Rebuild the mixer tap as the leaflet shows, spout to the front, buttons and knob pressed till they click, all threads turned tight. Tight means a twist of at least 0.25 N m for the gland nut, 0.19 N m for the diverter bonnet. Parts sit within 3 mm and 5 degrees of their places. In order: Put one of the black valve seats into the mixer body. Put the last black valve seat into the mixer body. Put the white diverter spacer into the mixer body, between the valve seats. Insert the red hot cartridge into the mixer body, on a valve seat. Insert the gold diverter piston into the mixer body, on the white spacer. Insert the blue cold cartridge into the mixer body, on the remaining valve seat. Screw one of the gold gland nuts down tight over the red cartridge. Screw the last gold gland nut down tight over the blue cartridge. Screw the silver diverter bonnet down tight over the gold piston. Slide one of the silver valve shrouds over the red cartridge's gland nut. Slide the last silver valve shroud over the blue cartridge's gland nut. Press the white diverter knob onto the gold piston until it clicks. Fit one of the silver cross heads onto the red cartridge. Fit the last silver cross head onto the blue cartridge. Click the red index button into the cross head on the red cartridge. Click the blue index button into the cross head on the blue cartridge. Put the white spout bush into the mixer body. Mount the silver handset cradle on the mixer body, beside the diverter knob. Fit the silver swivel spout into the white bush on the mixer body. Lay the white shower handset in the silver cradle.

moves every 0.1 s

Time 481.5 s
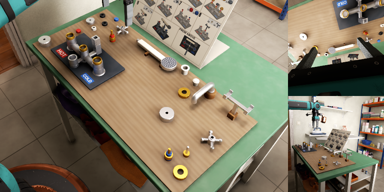C551 R487626431500600500440500580110

R499499499
R497499505
R495499514500500500494
R491499528500498500500
R487499542500497500490
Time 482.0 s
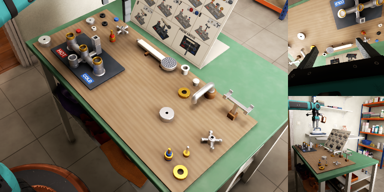C551 R485625436500600500439500579095

R483501554500494500500
R481503561500492500490
R480506564501490500500
R480508565501489500491
R479511564501489500500
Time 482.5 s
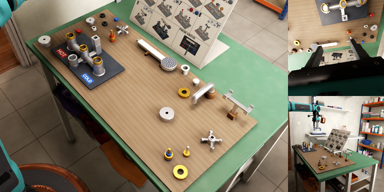C551 R478628461500600500430501571075

R480514564500489501490
R480519562500489501500
R481524561501489501490
R482530558501489500500
R483534555501489500490
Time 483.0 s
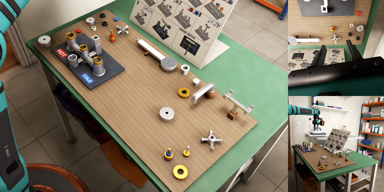C551 R471637487500600499419500559046

R485541550501489500500
R486547545501490500496
R488552538501489500500
R490557532501489500500
R492561524500490500500
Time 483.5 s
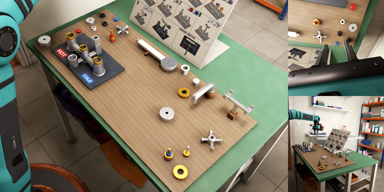C551 R466658505500600500411500546041

R494562518500491500500
R496559511500493500500
R498552506
R499541502
R499530500501499500500
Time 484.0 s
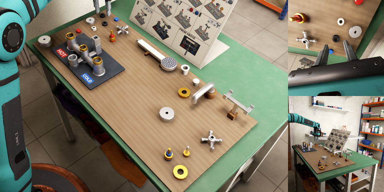C551 R465680509500600499408501539041

R500518499
R500508499
R500502498
hold
hold
hold
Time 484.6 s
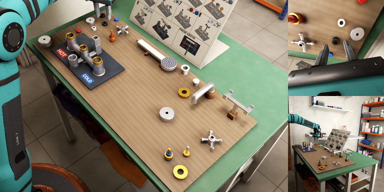C551 R465684509500600500408500539041

hold
hold
R500497498
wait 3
R500499499
R500504499
R501510500500500501500
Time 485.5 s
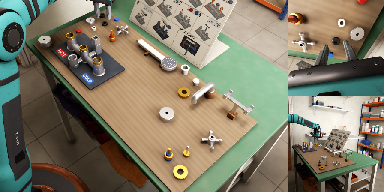C551 R465684509500600500408500539041

R501517500
R501519500
R500516499
R500511499
hold
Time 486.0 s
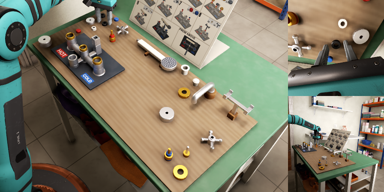C551 R465691509499600500408500539041

R500502499
hold
R499499499501500500473
hold
hold
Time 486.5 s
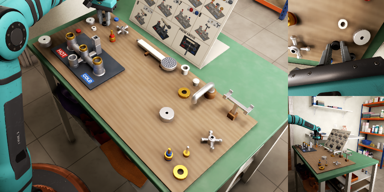C551 R465692509499600500408499539024

R500498499
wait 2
R500487498
R499475496
R493459489
R486450479
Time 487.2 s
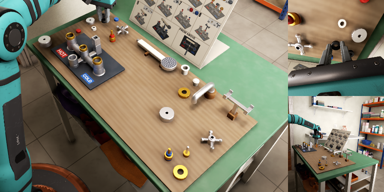C551 R465686508499600500408499539024

R477451466
R470456455
R464468446
R460477442499500500500
R458485440
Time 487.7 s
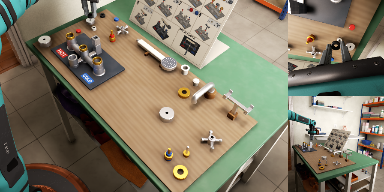C551 R452670491500600501408500539024

R459491440
R462496445
R468500452500500500500
R478506466
R486510479
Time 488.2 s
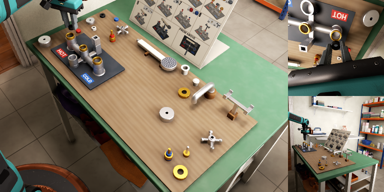C551 R438669471500600500408500539024

R494509490
hold
hold
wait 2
R500500499
R500502499
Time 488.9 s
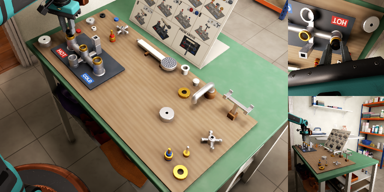C551 R436671469500600500408500539024

R500504499
R500505499
R500505499
R500505499
hold
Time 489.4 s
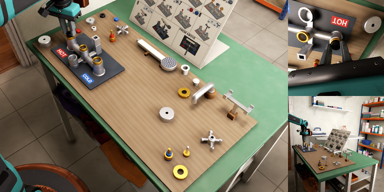C551 R436674469500600500408500539024

R500502498
hold
R500500498500500500513
hold
hold
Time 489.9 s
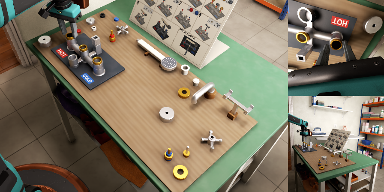C551 R436675469500600500408500539037

hold
hold
hold
hold
R501491502
R503485507
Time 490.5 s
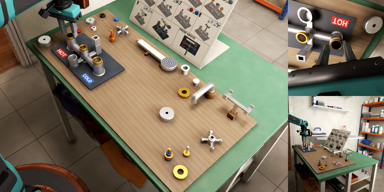C551 R436674469500600500408500539037

R509484520
R515488533
R521494548
R525497558500500500503
R527498563
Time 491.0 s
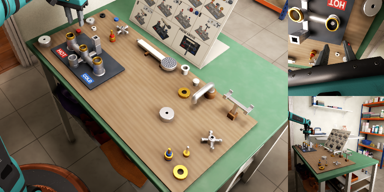C551 R443670483500600500408500539040

R529499565
R529501564
R529503564
R528508563
R526514560
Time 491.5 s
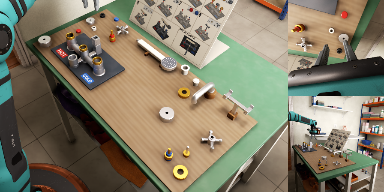C551 R455671509500600499408500539040

R521522549
R515528535
R509528519
R504523508
R501513502
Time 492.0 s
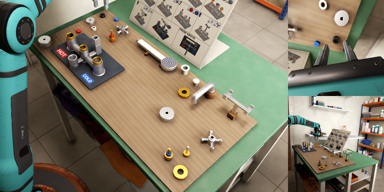C551 R461682524500600499408500539040

hold
R500501499
hold
hold
hold
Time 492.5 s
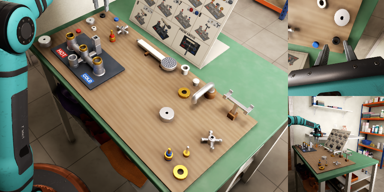C551 R461684524500600500408500539040

R500504499
R500510499
R500517499
R500519499
R500516499
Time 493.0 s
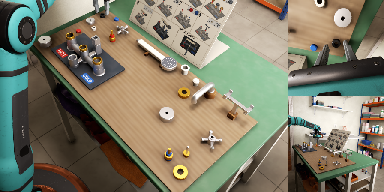C551 R461689524500600500408500539040

R500511499
hold
hold
hold
R499498499500500500474
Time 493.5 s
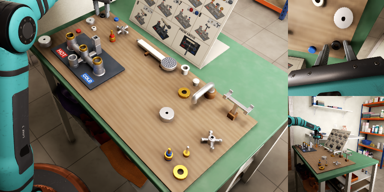C551 R461692524500600500408500539040

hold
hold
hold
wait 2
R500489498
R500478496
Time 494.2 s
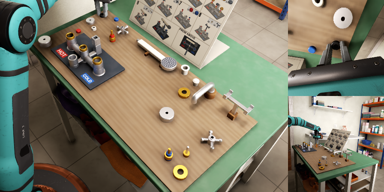C551 R461691524500600500408500539023

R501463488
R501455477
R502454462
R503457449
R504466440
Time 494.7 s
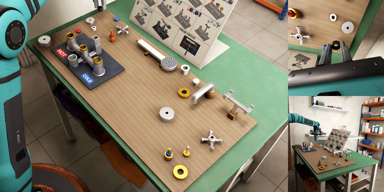C551 R462674512500600500408500539024

R504473435
R504480432
R504484431
R505487430
R504489430
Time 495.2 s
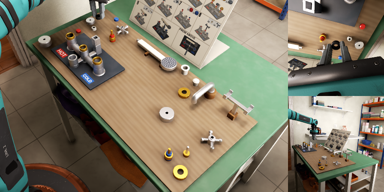C551 R463667485500600500408500539023

R504492429
R504494429
R504496429
R504497429
R504498430
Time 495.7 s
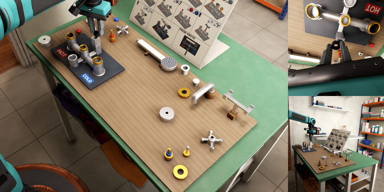C551 R465665456500600500408500539023

R504500432
R503505440
R503510450
R501514467
R501515481
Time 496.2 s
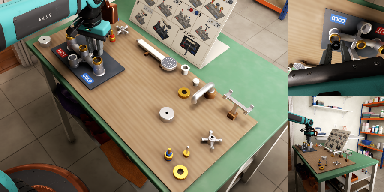C551 R466669435500600500408500539023

R500511492
hold
hold
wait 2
R499501500
R499503500
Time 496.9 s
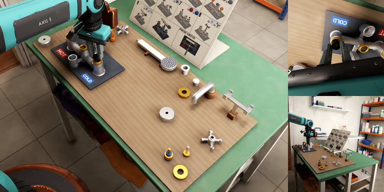C551 R466671434500600500408500539023

R499504500
R500504499
R500504499
R500505499
hold
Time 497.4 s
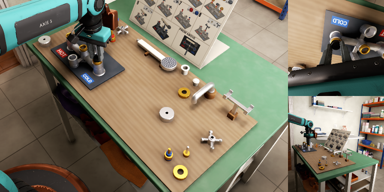C551 R466673434500600500408500539023

R499503499
hold
R499501499501500500514
hold
hold
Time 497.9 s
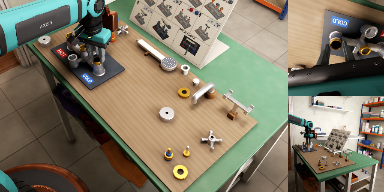C551 R466675435500600500408500539037

hold
hold
hold
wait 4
R499490501
R498481505
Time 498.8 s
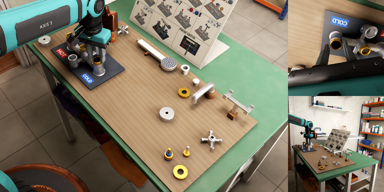C551 R466674435500600500408500539037

R496474518
R493475533
R490481549
R488488560
R487493566
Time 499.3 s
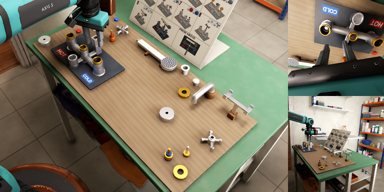C551 R463666448500600500408500539037

R486497568500500500500
R486501567
R486503567
R486507567
R487511566
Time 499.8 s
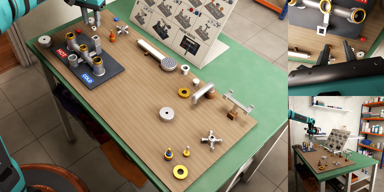C551 R458666476500600500408500539037

R488518563
R489525558
R491531544
R493534530
R497531515
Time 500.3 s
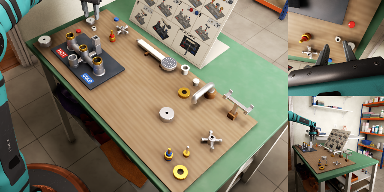C551 R454677499500600500408500539037

R499524505
R500514501
hold
R499500499
hold
hold
